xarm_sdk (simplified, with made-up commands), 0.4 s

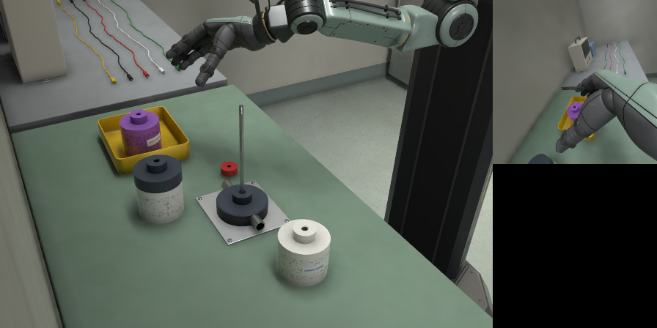R 511 -372 1056, 75 -30 -58, -37 -93 0, 115, tips 19 -13 147, 27 125 149, 5 126 150, -16 126 145. Camera 1242 373 1516, -64 -52 -56, -63 78 0
arm.set_servo_cartesian([511.1, -372.1, 1055.7, 179.8, -54.3, -21.8])
arm.set_gripper_position(850)
arm.move_thumb(19.1, -13.1, 147.4)
arm.move_index(27.5, 125.3, 149.0)
arm.move_middle(4.8, 125.8, 149.9)
arm.move_ring(-16.1, 126.3, 145.2)

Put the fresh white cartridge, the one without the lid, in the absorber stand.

arm.set_servo_cartesian([522.8, -281.5, 1097.6, 180.0, -54.8, -18.9])
arm.move_thumb(19.1, -13.3, 147.8)
arm.move_index(27.5, 124.8, 149.0)
arm.move_middle(4.8, 126.0, 149.9)
arm.move_ring(-16.6, 125.7, 145.2)
